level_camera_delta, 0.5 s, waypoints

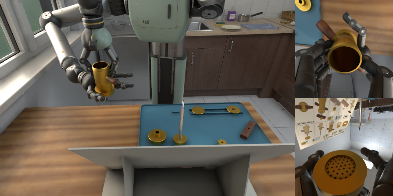R -133 337 560, 77 0 -64, 64 0 77, 78, tips 0 -52 145, 23 100 131, 0 44 147, -23 100 131. L -164 268 586, -1 100 2, -100 0 -5, 47, tips 0 33 144, 23 -29 147, 0 -31 147, -23 -14 145. Base. Camera 505, -2 55 84, 100 3 0

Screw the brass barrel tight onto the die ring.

R486500512500500500502t500502500i500501499m500504500r500501499 L500496500500500500485t500472491i500525492m500516496r500499500 B500500500
